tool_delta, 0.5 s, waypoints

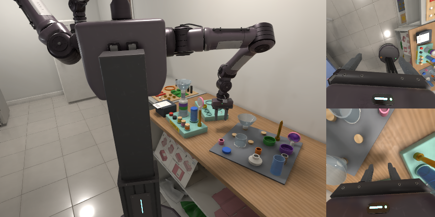R 313 579 1009, 0 100 0, -100 0 5, 42. L -452 156 1166, 0 100 0, 99 0 12, 110. Base. Camera 662, -2 44 90, 100 5 0

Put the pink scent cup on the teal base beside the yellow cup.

R648522524500500500500 L500500500 B500500500
